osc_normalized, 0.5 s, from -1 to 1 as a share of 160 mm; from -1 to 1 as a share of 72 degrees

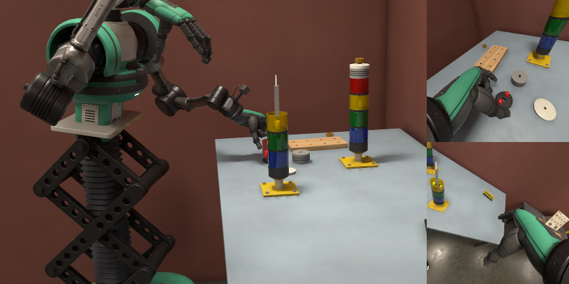R 379 -400 426, 0 0 -100, 100 0 0, 96, tips 15 -12 123, 21 106 124, 4 106 125, -13 107 122, -28 104 102. L 483 179 68, 47 -27 -84, -50 -87 0, 55, tips 15 1 125, 15 -94 126, 6 -44 74, -10 -40 66, -22 -39 60. Base. Camera 743 -1616 580, -23 94 -27, 97 23 -6

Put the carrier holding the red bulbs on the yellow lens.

[0.000, 0.000, 0.000, 0.000, 0.000, 0.000, -1.00, 0.000, 0.000, 0.000, 0.000, 0.000, 0.000, 0.000, 0.000, 0.000, 0.000, 0.000, 0.000, 0.000, 0.000, 0.000, -0.004, -0.001, -0.074, 0.000, 0.000, 0.007, -0.08, 0.000, -0.022, 0.002, 0.000, 0.026, 0.000, 0.000, 0.000, 0.000, 0.000, 0.000, 0.000, 0.000, 0.000, 0.000, 0.000, 0.000, 0.000]
